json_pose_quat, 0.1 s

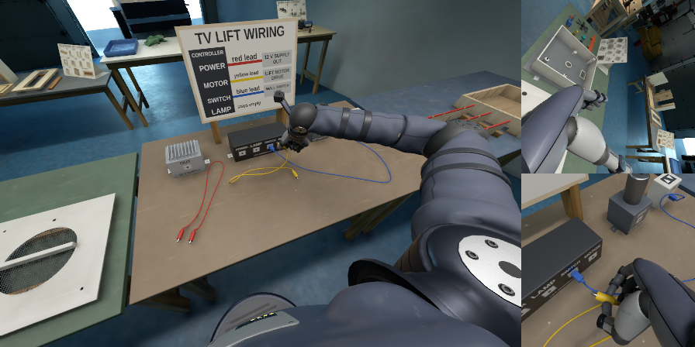R 563 -290 117, 28 40 -88, 39 -88 -28, 2, tips 18 33 107, 19 57 108, 7 43 69, -10 41 61, -22 40 55. L 452 470 479, 99 9 -11, 13 -91 40, 96, tips 15 12 123, 21 -106 124, 4 -106 125, -13 -107 122, -28 -104 102. Base. Head -22 49. Camera 122 -29 562, 60 -24 -76, -37 -93 0
{"right": {"position": [0.563, -0.290, 0.117], "rotation": [0.176, -0.953, -0.171, -0.176], "gripper": 0.002, "thumb": [0.018, 0.033, 0.107], "index": [0.019, 0.057, 0.108], "middle": [0.007, 0.043, 0.069], "ring": [-0.010, 0.041, 0.061], "little": [-0.022, 0.040, 0.055]}, "left": {"position": [0.452, 0.470, 0.479], "rotation": [0.106, 0.720, 0.187, 0.660], "gripper": 0.096, "thumb": [0.015, 0.012, 0.123], "index": [0.021, -0.106, 0.124], "middle": [0.004, -0.106, 0.125], "ring": [-0.013, -0.107, 0.122], "little": [-0.028, -0.104, 0.102]}, "base": [0.000, 0.000, 0.000], "head": [-0.380, 0.861]}

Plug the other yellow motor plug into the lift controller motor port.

{"right": {"position": [0.566, -0.311, 0.091], "rotation": [0.164, -0.966, -0.093, -0.178], "gripper": 0.001, "thumb": [0.018, 0.035, 0.106], "index": [0.019, 0.054, 0.107], "middle": [0.007, 0.043, 0.068], "ring": [-0.010, 0.041, 0.060], "little": [-0.021, 0.040, 0.055]}}
